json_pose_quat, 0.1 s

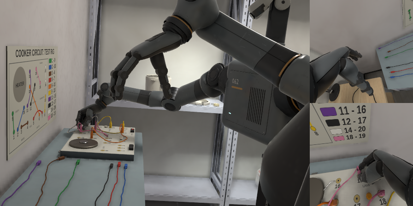R 533 -708 59, 32 50 -81, 71 -69 -14, 0, tips 13 38 123, 24 56 124, 6 44 65, -13 41 57. L 547 184 372, 0 0 -100, -100 0 0, 96, tips 17 13 122, 29 -106 123, 6 -107 125, -18 -107 121. Base. Camera 769 811 468, -37 -91 -17, -93 36 8
{"right": {"position": [0.533, -0.708, 0.059], "rotation": [0.181, -0.883, -0.352, -0.252], "gripper": 0.000, "thumb": [0.013, 0.038, 0.123], "index": [0.024, 0.056, 0.124], "middle": [0.006, 0.044, 0.065], "ring": [-0.013, 0.041, 0.057]}, "left": {"position": [0.547, 0.184, 0.372], "rotation": [0.000, 0.707, -0.707, 0.000], "gripper": 0.096, "thumb": [0.017, 0.013, 0.122], "index": [0.029, -0.106, 0.123], "middle": [0.006, -0.107, 0.125], "ring": [-0.018, -0.107, 0.121]}, "base": [0.000, 0.000, 0.000]}

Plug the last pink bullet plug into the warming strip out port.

{"right": {"position": [0.533, -0.708, 0.058], "rotation": [0.167, -0.887, -0.356, -0.242], "thumb": [0.020, 0.064, 0.111], "index": [0.022, 0.030, 0.110], "middle": [0.006, 0.045, 0.063], "ring": [-0.013, 0.042, 0.057]}}
